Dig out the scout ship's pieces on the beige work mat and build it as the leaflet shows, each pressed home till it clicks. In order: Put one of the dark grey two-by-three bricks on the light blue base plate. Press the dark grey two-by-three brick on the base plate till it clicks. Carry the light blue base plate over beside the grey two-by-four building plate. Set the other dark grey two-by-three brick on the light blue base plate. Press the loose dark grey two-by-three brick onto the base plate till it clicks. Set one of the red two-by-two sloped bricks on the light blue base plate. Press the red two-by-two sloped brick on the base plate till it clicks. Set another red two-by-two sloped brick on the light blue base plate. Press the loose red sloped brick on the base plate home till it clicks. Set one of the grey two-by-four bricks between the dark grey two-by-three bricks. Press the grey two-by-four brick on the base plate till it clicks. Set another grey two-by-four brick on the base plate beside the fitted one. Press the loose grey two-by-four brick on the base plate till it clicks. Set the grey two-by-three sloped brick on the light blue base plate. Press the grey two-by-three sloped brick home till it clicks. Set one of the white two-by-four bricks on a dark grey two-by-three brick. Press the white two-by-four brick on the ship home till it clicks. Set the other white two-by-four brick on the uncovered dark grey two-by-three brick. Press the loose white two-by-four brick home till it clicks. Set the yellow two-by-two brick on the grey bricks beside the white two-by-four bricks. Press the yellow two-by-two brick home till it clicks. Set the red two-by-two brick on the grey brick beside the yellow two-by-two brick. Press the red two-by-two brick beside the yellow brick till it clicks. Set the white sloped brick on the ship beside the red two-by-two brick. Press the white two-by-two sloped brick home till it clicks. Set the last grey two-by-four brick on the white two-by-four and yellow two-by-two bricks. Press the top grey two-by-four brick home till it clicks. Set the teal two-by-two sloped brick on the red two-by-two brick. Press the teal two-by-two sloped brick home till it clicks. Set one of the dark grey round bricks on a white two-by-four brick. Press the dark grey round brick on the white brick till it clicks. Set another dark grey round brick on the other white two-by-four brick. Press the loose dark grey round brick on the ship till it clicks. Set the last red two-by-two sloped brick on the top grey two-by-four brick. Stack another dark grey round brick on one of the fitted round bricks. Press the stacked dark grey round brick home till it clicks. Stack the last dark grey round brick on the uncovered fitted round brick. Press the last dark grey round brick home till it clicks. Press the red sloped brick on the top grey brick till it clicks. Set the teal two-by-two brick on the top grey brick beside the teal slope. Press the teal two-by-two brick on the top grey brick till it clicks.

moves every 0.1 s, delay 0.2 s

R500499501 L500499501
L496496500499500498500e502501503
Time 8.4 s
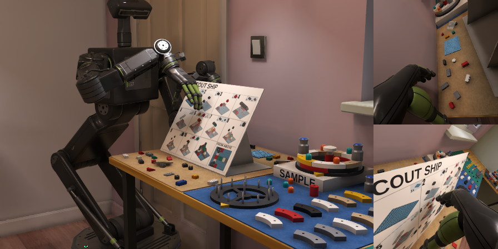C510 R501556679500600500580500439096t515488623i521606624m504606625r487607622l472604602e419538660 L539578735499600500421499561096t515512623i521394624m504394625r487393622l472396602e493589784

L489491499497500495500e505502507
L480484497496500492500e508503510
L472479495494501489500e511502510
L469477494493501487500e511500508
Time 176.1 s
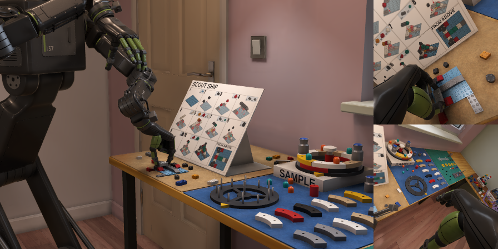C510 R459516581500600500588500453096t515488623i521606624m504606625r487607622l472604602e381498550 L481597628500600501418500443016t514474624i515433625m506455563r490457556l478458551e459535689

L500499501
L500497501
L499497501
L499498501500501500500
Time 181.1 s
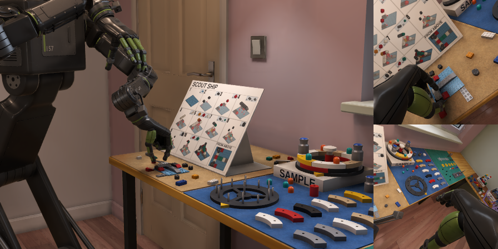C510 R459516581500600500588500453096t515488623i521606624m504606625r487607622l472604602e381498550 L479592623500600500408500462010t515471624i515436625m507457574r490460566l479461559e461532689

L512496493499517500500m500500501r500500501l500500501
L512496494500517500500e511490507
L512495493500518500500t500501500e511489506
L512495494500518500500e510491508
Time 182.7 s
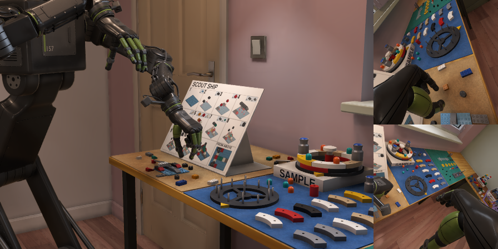C510 R459516581500600500588500453096t515488623i521606624m504606625r487607622l472604602e381498550 L501587609500600501421499562012t515472624i515435625m506457574r490460566l478461559e474518699

hold
hold
L499498501
hold
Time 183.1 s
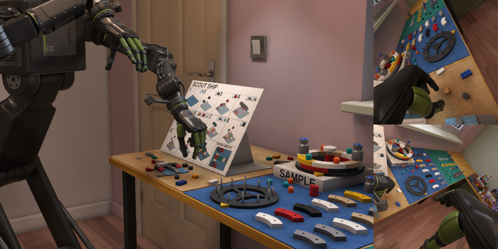C510 R459516581500600500588500453096t515488623i521606624m504606625r487607622l472604602e381499550 L503586608500600500426500567012t515472624i515435625m506457574r490460566l478461559e475517699

B503496502
B510487506
B519475512
B525466516
B527464517
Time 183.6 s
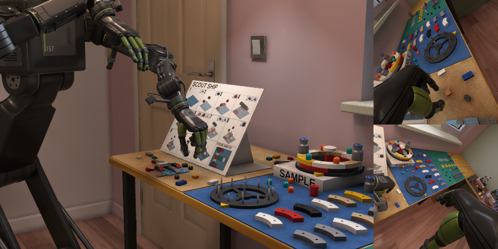C510 R462515578500600499589499455096t515488623i521606624m504606625r487607622l472604602e385499543 L505585606500600499425500566012t515472624i515435625m506457574r490460566l478461559e475517694

L499500497 B522470514
B513482508
hold
hold
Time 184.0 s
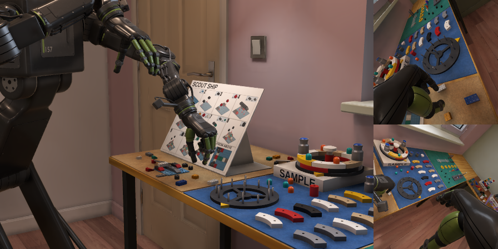C510 R469518561500600501591500458096t515488623i521606624m504606625r487607622l472604602e392499528 L510587592499600501422499563012t515472624i515435625m506457574r490460566l478461559e477517683

hold
hold
hold
hold
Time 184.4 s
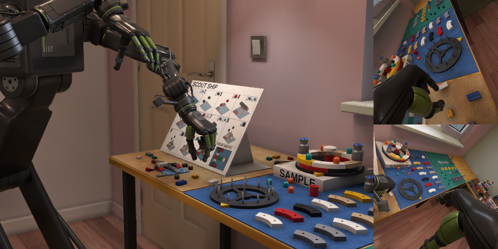C510 R468515567501600499591499459096t515488623i521606624m504606625r487607622l472604602e392498529 L510586596500600500422500563012t515472624i515435625m506457574r490460566l478461559e477517684

hold
hold
hold
hold
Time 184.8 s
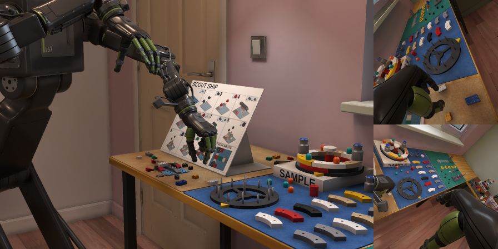C510 R468516564500600500591500458096t515488623i521606624m504606625r487607622l472604602e392499529 L510586594500600500422499563012t515472624i515435625m506457574r490460566l478461559e477517683

L504504498500501500500
L509510495500503500500
L514516492500505500500
L517518491500506500500
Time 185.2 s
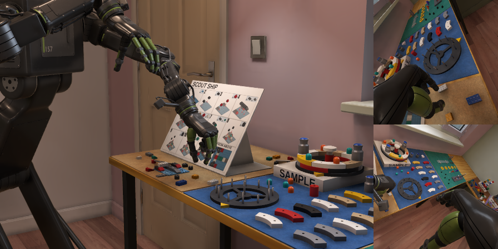C510 R468516564500600500591500458096t515488623i521606624m504606625r487607622l472604602e392499529 L512588593500600500423499564012t515472624i515435625m506457574r490460566l478461559e476517681

R499499501 L515516493499505499500
L511511496499504499500
L506505499
L501500500
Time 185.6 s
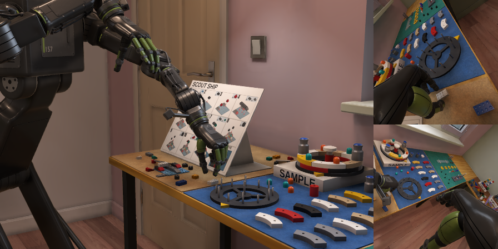C510 R468516564500600500591500458096t515488623i521606624m504606625r487607622l472604602e392499529 L519596590500600500429500570012t515472624i515435625m506457574r490460566l478461559e472520673

L499499501
hold
L499500502
L499505501
L499510501
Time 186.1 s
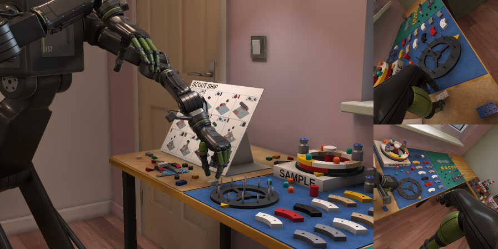C510 R468516564500600500591500458096t515488623i521606624m504606625r487607622l472604602e392499529 L519596590500600500429500570012t515472624i515435625m506457574r490460566l478461559e472520672

L498510501
L499507502
L499503501
hold
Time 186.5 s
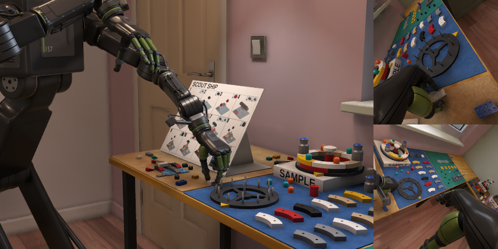C510 R468516564500600500591500458096t515488623i521606624m504606625r487607622l472604602e392499529 L519600589500600500429500570012t515472624i515435625m506457574r490460566l478461559e469522670

hold
Li500499500
Lt500495500i500504500
hold
L499500502i500504500
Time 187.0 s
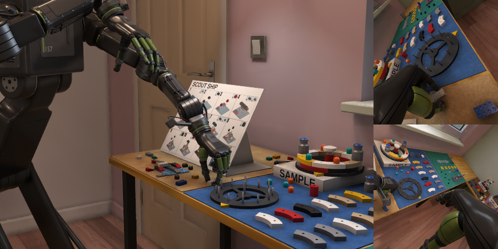C510 R468516564500600500591500458096t515488623i521606624m504606625r487607622l472604602e392499529 L519601589500600500429500570012t515473624i515435625m506457574r490460566l478461559e469522669

Lt501493500i501505500
Lt501494500i501505500
Lt501493499i501505500
Lt501495498i500503499
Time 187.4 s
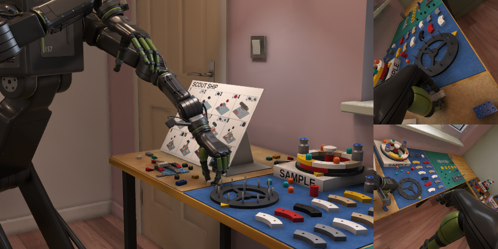C510 R468516564500600500591500458096t515488623i521606624m504606625r487607622l472604602e392499529 L519600589500600500429500570006t514470625i516440626m506457574r490460566l478461559e469522669

Lt501490497i501508497m500500498r500500499l501500499
Lt502485495i502513495m500500497r500500497l501500497
Lt502483495i502514495m500500497
Lm500500497r500500497
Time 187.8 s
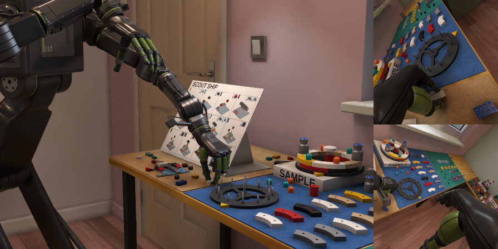C510 R468516564500600500591500458096t515488623i521606624m504606625r487607622l472604602e392499529 L519600589500600500429500570004t514469625i516442625m506456573r490460565l479461559e469522669

Lm500500497r500500497l501500498
Lm500500497l501499498
Lm500500497r500500497l500500498
Lm500500497r500500497l500500498
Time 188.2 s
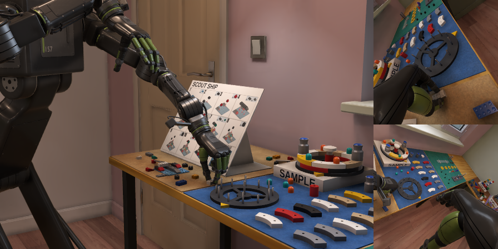C510 R468516564500600500591500458096t515488623i521606624m504606625r487607622l472604602e392499529 L519601589500600500429500570004t514468624i516442625m507456570r490460562l479461556e469522669

L500499502
L500493502m500500497r500499497l500499498
L499487503
L494485510
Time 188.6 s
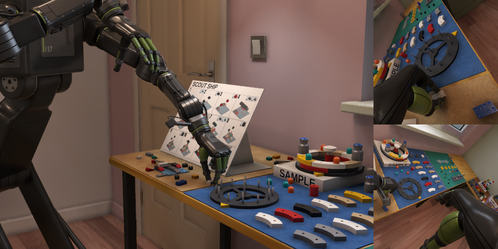C510 R468516564500600500591500458096t515488623i521606624m504606625r487607622l472604602e392499529 L519600589500600500429500570003t514467624i516442625m507456566r490460558l479460553e470522670

L487488519500502500500t502485495m500499498r499499499l500499499e515494530
L480489530500503500500
L474488538500504500500
L471490542500505501500r500498499l500499499
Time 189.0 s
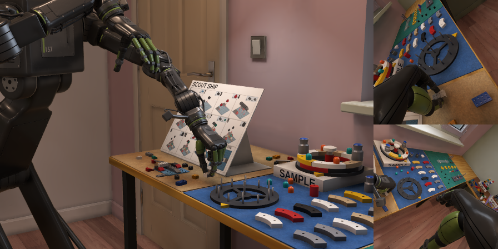C510 R468516564500600500591500458096t515488623i521606624m504606625r487607622l472604602e392499529 L514595596501600500430500572004t514467624i516442625m507455563r490459557l478459552e476519683

L471493542500505501500
L471496542500505501500
L471498542500505501500e498496544
L471502541500505500500e496495541
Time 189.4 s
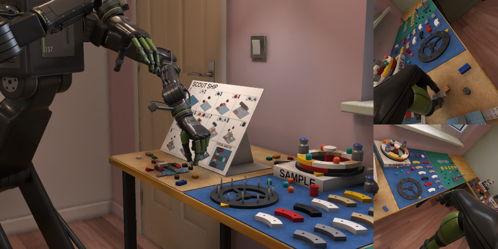C510 R468516564500600500591500458096t515488623i521606624m504606625r487607622l472604602e392499529 L502591614500600500436501577004t515467624i516442625m507455563r490457556l478458551e477519706

L472504540500505500500e493498538
L477505532501504501500
L483505523501503501500
L491502512
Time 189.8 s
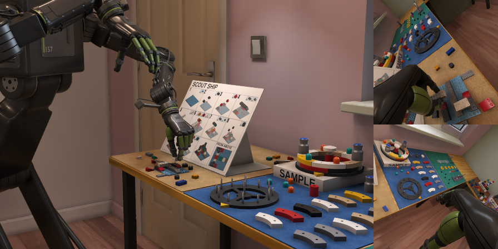C510 R468516565500600500591500458096t515488623i521606624m504606625r487607622l472604602e392499529 L490593630500600500441500581004t515467624i516442625m507455563r490457556l478458551e474518723

hold
hold
hold
hold
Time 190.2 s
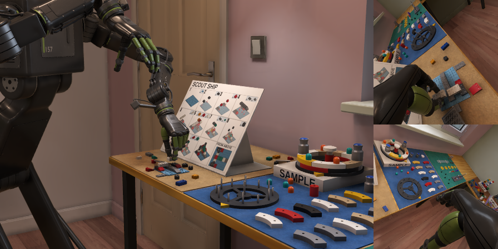C510 R468516564500600500591500458096t515488623i521606624m504606625r487607622l472604602e392499529 L488594633500600500442500582004t515467624i516442625m507455563r490457556l478458551e473518725

hold
L499499500
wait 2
L499503501499501500500
L498506502498502500500
L498506502
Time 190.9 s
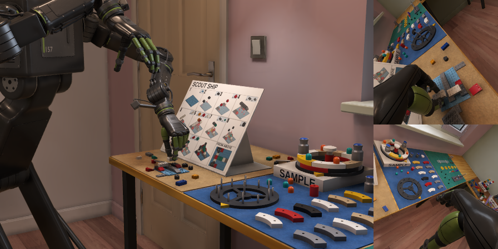C510 R468516564500600500591500458096t515488623i521606624m504606625r487607622l472604602e392499529 L488594633500600500442500582004t515467624i516442625m507455563r490457556l478458551e473518725

L498504500
L497503499t501486496
L498502500
L499501500i503515495
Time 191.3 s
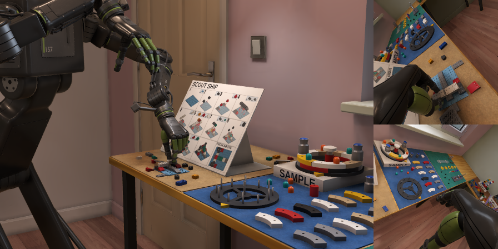C510 R468516564500600500591500458096t515488623i521606624m504606625r487607622l472604602e392499529 L488597633500600498444501583004t514467624i516442625m507455563r490457556l478458551e472520726

hold
hold
L499500500500498500500
L499500499500496500500
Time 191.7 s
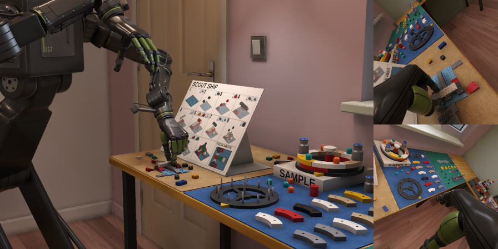C510 R468516564500600500591500458096t515488623i521606624m504606625r487607622l472604602e392499529 L487597633500600498443501582004t514467624i517442626m507455563r490457556l478458551e472520725

hold
hold
hold
L499498500
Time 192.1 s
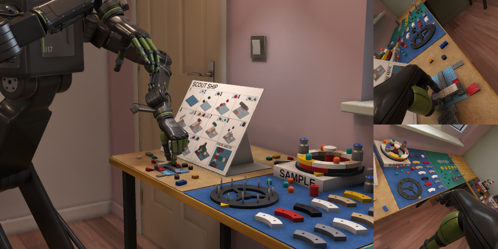C510 R468516564500600500591500458096t515488623i521606624m504606625r487607622l472604602e392499529 L487597633500600498441501580004t513468625i517443626m507455563r490457556l478458551e472521725

L499497500500499500500t503485495i501514494
L499497500500497499500
L499498500499494499500
L499499500
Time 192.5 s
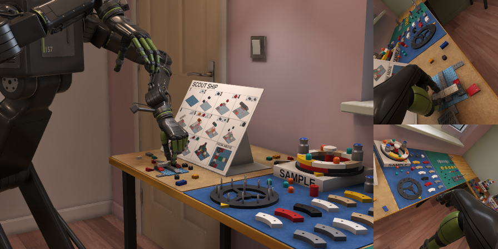C510 R468516564500600500591500458096t515488623i521606624m504606625r487607622l472604602e392499529 L487597633500600499439501579004t514468624i516443625m507455563r490457556l478458551e472521725

L499500501
L499501501
L499502501
hold
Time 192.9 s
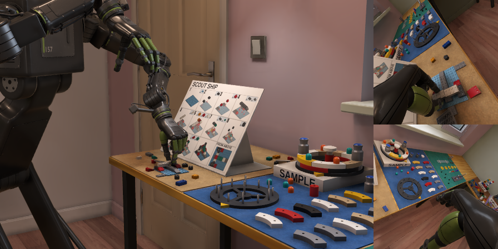C510 R468516564500600500591500458096t515488623i521606624m504606625r487607622l472604602e392499529 L487597633500600498436502577004t514468624i516443625m507455563r490457556l478458551e471522725

hold
L499500499501503500500
L499500499501506500500
L499500499
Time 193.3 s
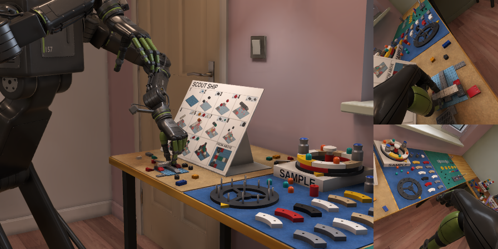C510 R468516564500600500591500458096t515488623i521606624m504606625r487607622l472604602e392499529 L487597632501600498437502578004t514468624i516443625m507455563r490457556l478458551e471522725

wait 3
Lt502492498i501507498
Lt500499500i500501500
Lt500502500i500498500
Lt500504500i500496500
hold
hold
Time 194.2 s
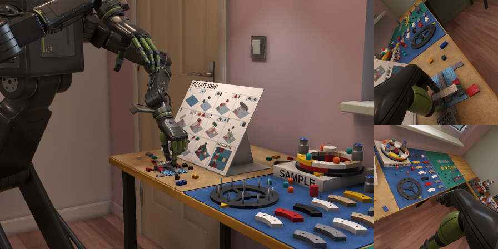C510 R468516564500600500591500458096t515488623i521606624m504606625r487607622l472604602e392499529 L487597632500600498440501580007t514470625i516441625m507455563r490457556l478458551e472522725

Lt500499500i499498500m500499503r500501502l500501501
Lt501499500i499498500m500500505r500502506l501502505
Lm500501504r500502504l500502504
Lt501499500i500499500m499502507r500503504l501502506
